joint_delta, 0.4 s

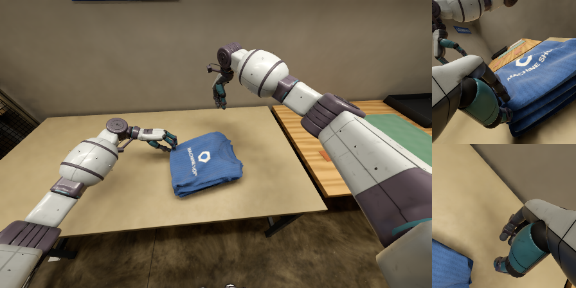R joints 94 23 -66 67 64 -86 22, 868 -97 223, -36 -11 -93, 89 27 -38, 37, tips 21 29 153, 30 86 155, 5 86 154. L joints 51 40 -29 84 108 -73 -74, 695 187 88, 3 -47 -88, -7 88 -47, 12, tips 22 -39 154, 30 -71 154, 6 -71 155. Torso joints 504. Base. Head -5 48. Camera 178 -7 672, 67 -6 -74, -9 -100 0

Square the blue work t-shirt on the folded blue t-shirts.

Rt500500500i500500500m500500500 L501499500501500500502488t500491500i500508500m500509500 B500500500
